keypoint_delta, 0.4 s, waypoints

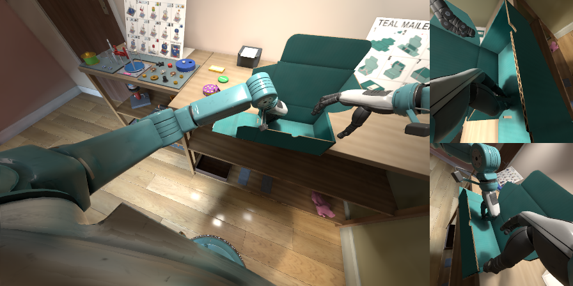R 341 311 301, -8 99 12, -49 -14 86, 80, tips 15 -1 125, 21 94 125, 4 94 126. L 208 412 406, -8 94 32, -96 1 -27, 0, tips 13 -36 124, 19 -48 124, 5 -48 123. Base. Camera 1231, 0 81 59, 100 0 0

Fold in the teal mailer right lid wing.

R471564559526491478508513480t500500500i500500500m500500500 L498518504491499495500501498t505473489i499514492m500505497 B500500500
